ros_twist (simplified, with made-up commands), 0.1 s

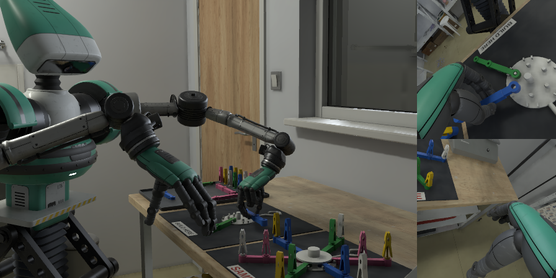R 524 -285 186, 0 0 -100, 100 0 0, 96, tips 15 -12 123, 21 106 124, 4 106 125, -13 107 122, -28 104 102. L 494 280 46, 3 -2 -100, 74 67 1, 10, tips 15 -33 124, 24 -57 126, 6 -58 125, -10 -43 56, -22 -42 51. Base. Camera 876 -1049 441, -36 93 -13, 93 36 -2

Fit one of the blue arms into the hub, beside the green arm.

right_twist: {linear: {x: 0.000, y: 0.000, z: 0.000}, angular: {x: 0.00, y: 0.00, z: 0.00}}
right_gripper: {position: 0.096}
right_thumb: {thumb_x: 0.000, thumb_y: 0.000, thumb_z: 0.000}
right_index: {index_x: 0.000, index_y: 0.000, index_z: 0.000}
right_middle: {middle_x: 0.000, middle_y: 0.000, middle_z: 0.000}
right_ring: {ring_x: 0.000, ring_y: 0.000, ring_z: 0.000}
right_little: {little_x: 0.000, little_y: 0.000, little_z: 0.000}
left_twist: {linear: {x: 0.001, y: -0.001, z: -0.010}, angular: {x: 0.00, y: 0.00, z: 0.00}}
left_gripper: {position: 0.000}
left_thumb: {thumb_x: 0.000, thumb_y: 0.000, thumb_z: 0.000}
left_index: {index_x: 0.000, index_y: 0.000, index_z: 0.000}
left_middle: {middle_x: 0.000, middle_y: 0.000, middle_z: 0.000}
left_ring: {ring_x: 0.000, ring_y: 0.000, ring_z: 0.000}
left_little: {little_x: 0.000, little_y: 0.000, little_z: 0.000}
cmd_vel: {linear: {x: 0.000, y: 0.000}, angular: {z: 0.00}}
